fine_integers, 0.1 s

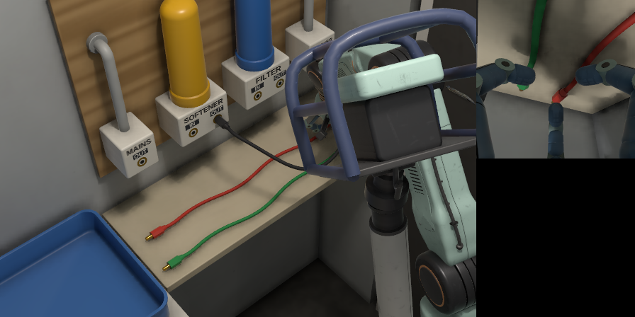R 485 -200 41, 14 -28 -95, 99 0 15, 47, tips 0 -32 133, 27 15 132, -27 16 132. Camera -422 738 1276, 57 -40 -72, -62 -78 -6
48527,-20039,4133,20272,19764,-1371,4651,0,-3151,13297,2731,1528,13245,-2658,1585,13235

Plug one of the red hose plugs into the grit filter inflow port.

50599,-22643,3974,19887,18916,-1918,4649,0,-3177,13289,2711,1509,13233,-2667,1595,13232
